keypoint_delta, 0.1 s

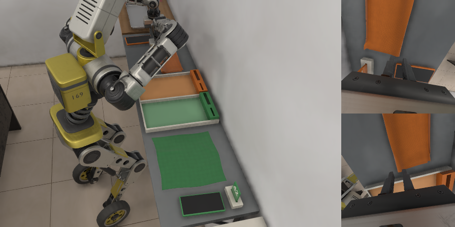R 6 923 1230, 6 100 1, 98 -6 19, 22. L -36 922 1443, 5 100 1, -98 5 -19, 22. Base. Camera 1845, 4 73 68, 100 -6 0

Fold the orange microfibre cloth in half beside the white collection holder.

R501504500499499501499499501 L501504500499500499499501499 B500500500
